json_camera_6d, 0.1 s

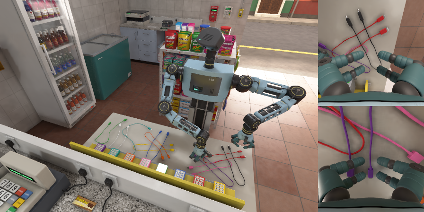R 272 367 1185, -1 80 61, -76 39 -52, 21, tips 19 -19 109, 19 19 109, -19 19 109, -19 -19 109. L 527 260 1092, 0 80 61, 94 21 -28, 25, tips 19 21 109, 19 -20 109, -19 -20 109, -19 20 109. Base. Camera 1013, 0 -80 -61
{"right": {"position": [0.272, 0.367, 1.185], "rotation": [0.644, 0.465, -0.607, -0.765, 0.387, -0.515], "gripper": 0.021, "thumb": [0.019, -0.019, 0.109], "index": [0.019, 0.019, 0.109], "middle": [-0.019, 0.019, 0.109], "ring": [-0.019, -0.019, 0.109]}, "left": {"position": [0.527, 0.260, 1.092], "rotation": [0.349, -0.568, 0.745, 0.937, 0.212, -0.277], "gripper": 0.025, "thumb": [0.019, 0.021, 0.109], "index": [0.019, -0.020, 0.109], "middle": [-0.019, -0.020, 0.109], "ring": [-0.019, 0.020, 0.109]}, "base": [0.000, 0.000, 0.000]}

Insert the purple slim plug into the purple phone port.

{"right": {"position": [0.272, 0.379, 1.194], "rotation": [0.635, 0.472, -0.612, -0.773, 0.383, -0.506], "gripper": 0.022, "thumb": [0.019, -0.019, 0.109], "index": [0.019, 0.019, 0.109], "middle": [-0.019, 0.019, 0.109], "ring": [-0.019, -0.019, 0.109]}, "left": {"position": [0.527, 0.260, 1.092], "rotation": [0.349, -0.568, 0.745, 0.937, 0.212, -0.277], "gripper": 0.025, "thumb": [0.019, 0.021, 0.109], "index": [0.019, -0.020, 0.109], "middle": [-0.019, -0.020, 0.109], "ring": [-0.019, 0.020, 0.109]}, "base": [0.000, 0.000, 0.000]}
